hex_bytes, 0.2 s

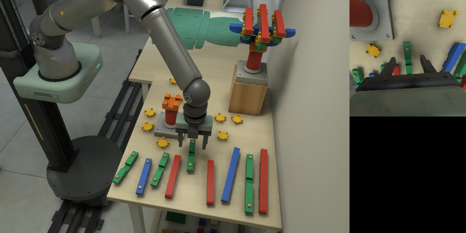R 66 724 604, 0 100 0, 99 0 -13, 68. Base. Camera 1524, 1 70 71, 100 -1 0

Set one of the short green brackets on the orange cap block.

800800867800800800B8A800800800
